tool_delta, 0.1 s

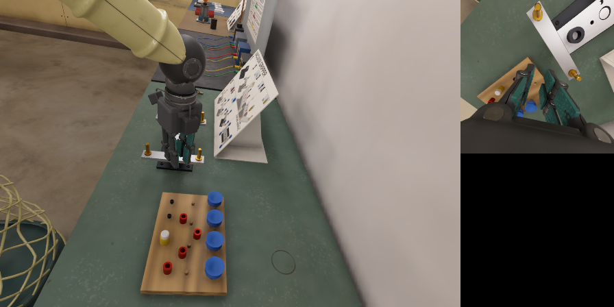R -62 392 455, 0 100 0, 77 0 64, 20. Camera 1390, 11 62 77, 99 -17 0

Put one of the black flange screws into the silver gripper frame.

R465479527501500481500
